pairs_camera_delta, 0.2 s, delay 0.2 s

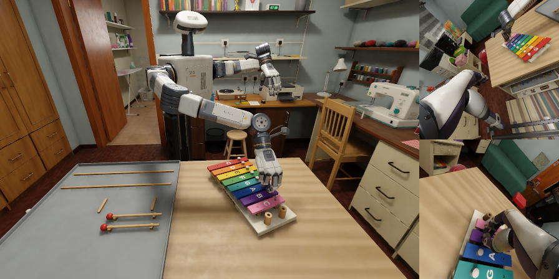R 214 166 671, 1 89 45, 22 43 -87, 7, tips 15 37 124, 24 59 125, 6 58 124, -10 43 56, -22 42 51. L 302 -258 1004, 1 89 45, -26 -43 86, 96, tips 15 12 123, 21 -106 124, 4 -106 125, -13 -107 122, -28 -104 102. Base. Camera 533, -1 -89 -45

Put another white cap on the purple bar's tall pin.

R: position x=+0 y=+8 z=+4 rotation rx=+0.0 ry=+0.0 rz=+0.0 grip=-7 thumb thumb_x=+1 thumb_y=+10 thumb_z=-3 index index_x=-1 index_y=-6 index_z=-1 middle middle_x=+0 middle_y=-4 middle_z=-2 ring ring_x=+0 ring_y=+0 ring_z=+0 little little_x=+0 little_y=+0 little_z=+0 | L: position x=+0 y=+0 z=+0 | base forward=+0 left=+0 turn_left=+0.0
